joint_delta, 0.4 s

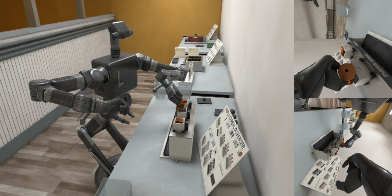R joints 46 99 -42 100 159 -59 -146, 439 -400 342, 82 28 -51, -32 95 1, 29, tips 15 17 124, 15 78 126, 6 44 74, -10 40 65, -22 39 59. L joints 72 31 -73 125 26 -78 4, 487 32 245, 68 27 -68, -37 93 -1, 3, tips 15 -32 124, 16 -57 125, 6 -45 63, -10 -43 56, -22 -42 51. Torso joints 259. Base. Camera 1033 -1081 831, -54 74 -40, 82 57 -4

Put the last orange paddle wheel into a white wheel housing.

R500499500499500500499499t500500500i500500500m500500499r500500500l500500500 L513496509502514488496497t501496500i501505499m500501504r500501503l501501503 B500500500
